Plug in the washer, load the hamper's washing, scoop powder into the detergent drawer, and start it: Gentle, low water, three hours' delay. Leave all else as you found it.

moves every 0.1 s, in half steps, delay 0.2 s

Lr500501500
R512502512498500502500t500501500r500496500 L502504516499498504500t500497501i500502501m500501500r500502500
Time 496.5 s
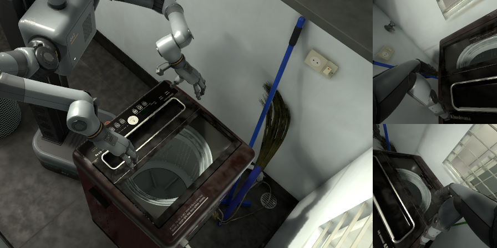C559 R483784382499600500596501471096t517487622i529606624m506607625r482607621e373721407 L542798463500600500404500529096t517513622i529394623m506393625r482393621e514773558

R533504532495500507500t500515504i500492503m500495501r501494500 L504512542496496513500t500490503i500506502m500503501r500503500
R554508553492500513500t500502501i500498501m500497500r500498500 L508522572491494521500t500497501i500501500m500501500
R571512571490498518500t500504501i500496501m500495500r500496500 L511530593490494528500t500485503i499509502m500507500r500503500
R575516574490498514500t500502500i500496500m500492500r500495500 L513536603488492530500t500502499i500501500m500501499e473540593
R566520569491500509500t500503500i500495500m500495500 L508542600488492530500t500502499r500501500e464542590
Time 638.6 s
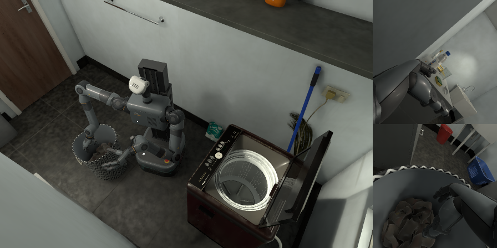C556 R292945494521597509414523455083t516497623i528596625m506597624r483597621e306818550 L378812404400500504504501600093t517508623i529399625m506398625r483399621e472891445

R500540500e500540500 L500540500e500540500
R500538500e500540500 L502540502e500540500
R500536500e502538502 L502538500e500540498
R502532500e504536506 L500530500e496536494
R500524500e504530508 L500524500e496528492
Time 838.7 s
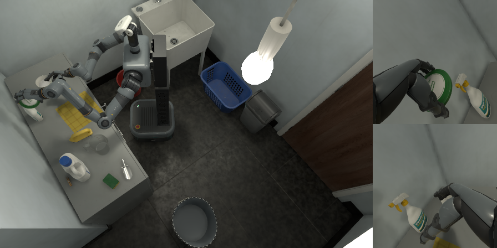C567 R298867472446553435423500564096t517487622i529603625m506607624r487548599e360879567 L290832425450587497587550504096t516510622i530389621m506387621r482394621e389873410

Rr500500494
hold
B500500503
B500500511
B500500521
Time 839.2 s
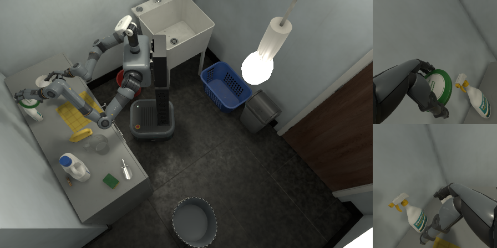C567 R298867472446553435423500564096t517487622i529602625m506607624r487540567e360879567 L290832425450587497587550504096t516510622i530389621m506387621r482394621e389873410

R501500497 L501498497 B500500531
L502498495 B500500539
R503500497 B499500547
L504500499 B499500554
L504500499501500502500 B499500561
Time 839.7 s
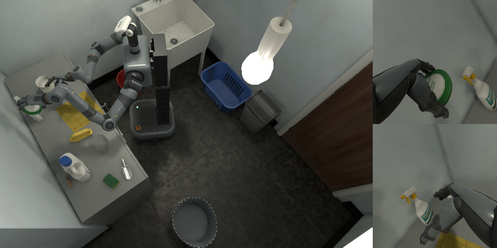C567 R303868457453553429417500555096t517487622i529602625m506607624r487540567e355879557 L300832410451587492586550512096t516510622i530389621m506387621r482394621e402872404

R502498499 B500500567
R501500497 B500500572
R501500497 B499500576
B499500579
L503498501500498500500 B499500582
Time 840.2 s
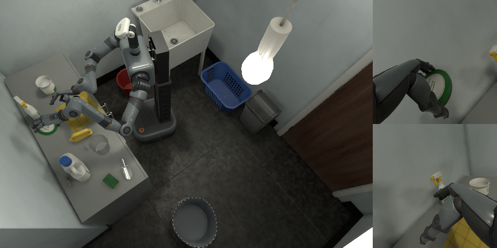C567 R325868420474553420405500531096t517487622i529602625m506607624r487540567e349879532 L334832373454587480579550535096t516510622i530389621m506387621r482394621e432873396

R503498501 B499500584
B499500585
B499500584
B499501582
Lt500492501i500508502 B499501578
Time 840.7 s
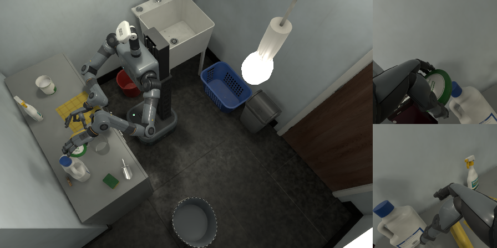C567 R357868390497553415400500504096t517487622i529602625m506607624r487540567e349879501 L379832348462587468566550556096t516510622i530389621m506387621r482394621e470873397

B499501574
B499501570
B499501564
L499500503 B499501558
B499501550
